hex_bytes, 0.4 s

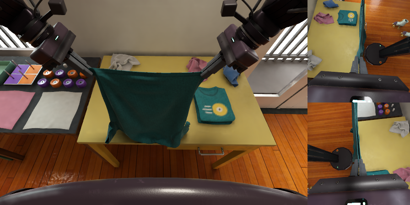R 150 304 306, -50 87 0, 2 1 100, 2. L -191 303 311, 50 86 -1, -1 0 -100, 3. Base. Head 0 56. Camera 1518, 0 83 56, 100 0 0

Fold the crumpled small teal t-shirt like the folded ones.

736996960800800800FB272B66B969800800800F54800800800800800
